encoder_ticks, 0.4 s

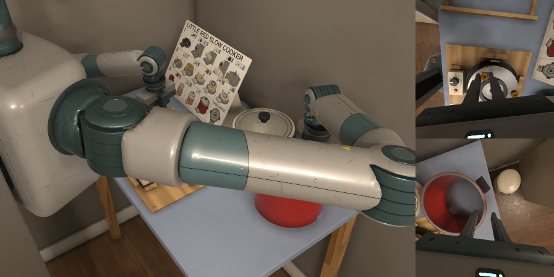R joints 84 71 -99 114 -98 77 -91, 500 -427 181, 0 0 -100, -70 -71 0, 38. L joints 51 27 -67 111 59 -104 157, 515 103 113, 0 0 -100, 100 -10 0, 24. Torso joints 808. Base. Camera -252 -665 961, 62 46 -64, 58 -81 -2
3001,2853,924,3347,933,2928,1011,38,2632,2361,1291,3316,2715,863,3836,24,808,0,0,2048

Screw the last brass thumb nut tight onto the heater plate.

3001,2853,924,3347,933,2928,1011,38,2629,2360,1288,3312,2711,864,3835,0,808,0,0,2048
